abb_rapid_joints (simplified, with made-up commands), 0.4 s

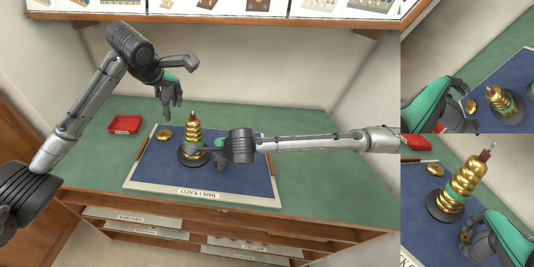R joints 96 45 -104 124 42 -75 90, 476 -86 55, 0 -1 -100, 100 -1 0, 20, tips 15 30 124, 24 65 125, 6 63 124, -10 43 56, -22 42 51. L joints 65 21 -39 105 37 -101 33, 564 58 216, 0 0 -100, -97 26 0, 60, tips 15 -9 125, 24 -84 126, 6 -84 125, -10 -40 66, -21 -39 60. Torso joints 244. Base. Camera 163 -4 483, 73 -4 -68, -5 -100 1
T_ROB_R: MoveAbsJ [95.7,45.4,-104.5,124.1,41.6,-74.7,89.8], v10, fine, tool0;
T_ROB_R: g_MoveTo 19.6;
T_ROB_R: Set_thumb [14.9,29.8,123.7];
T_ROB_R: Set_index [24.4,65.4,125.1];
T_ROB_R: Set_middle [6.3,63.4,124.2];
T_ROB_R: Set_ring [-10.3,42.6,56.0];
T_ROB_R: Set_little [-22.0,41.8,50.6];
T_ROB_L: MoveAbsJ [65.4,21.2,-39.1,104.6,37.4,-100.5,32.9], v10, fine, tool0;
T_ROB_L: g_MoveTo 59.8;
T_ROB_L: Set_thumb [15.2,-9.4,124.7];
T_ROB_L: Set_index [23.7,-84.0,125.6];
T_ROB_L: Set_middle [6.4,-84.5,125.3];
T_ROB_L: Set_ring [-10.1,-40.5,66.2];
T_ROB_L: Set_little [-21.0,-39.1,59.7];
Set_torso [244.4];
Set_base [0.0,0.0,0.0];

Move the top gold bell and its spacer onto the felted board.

T_ROB_R: MoveAbsJ [92.1,44.2,-106.0,121.9,37.1,-73.4,91.5], v80, fine, tool0;
T_ROB_R: g_MoveTo 4.9;
T_ROB_R: Set_thumb [16.3,41.9,120.7];
T_ROB_R: Set_index [22.4,56.5,123.1];
T_ROB_R: Set_middle [6.0,57.5,121.6];
T_ROB_R: Set_ring [-10.6,42.3,55.8];
T_ROB_R: Set_little [-21.5,41.8,50.5];
T_ROB_L: MoveAbsJ [62.9,16.8,-43.9,103.4,32.2,-97.6,36.7], v150, fine, tool0;
T_ROB_L: g_MoveTo 60.4;
T_ROB_L: Set_thumb [15.3,-9.1,124.7];
T_ROB_L: Set_index [23.7,-84.2,125.6];
T_ROB_L: Set_middle [6.6,-84.6,125.3];
T_ROB_L: Set_ring [-10.1,-40.8,66.3];
T_ROB_L: Set_little [-21.1,-39.1,59.5];
